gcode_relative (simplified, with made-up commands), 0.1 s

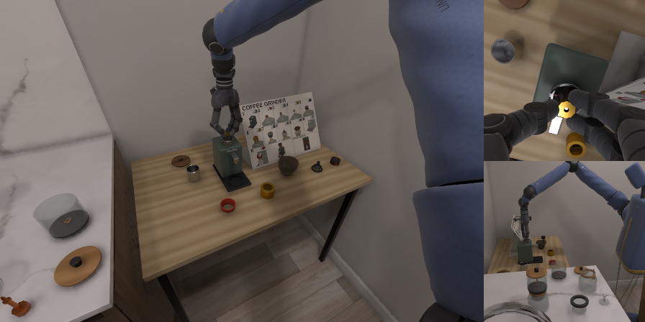R 865 -190 220, 0 0 -100, 35 -94 -1, 8, tips 0 -17 176, 15 14 178, -15 13 177. Base. Head -17 37. Camera 140 -29 634, 76 -24 -61, -30 -96 0

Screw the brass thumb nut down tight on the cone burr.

G91 G1 X0.4 Y0.9 Z0.8 A0.1 B0.0 C-10.9 S0.0
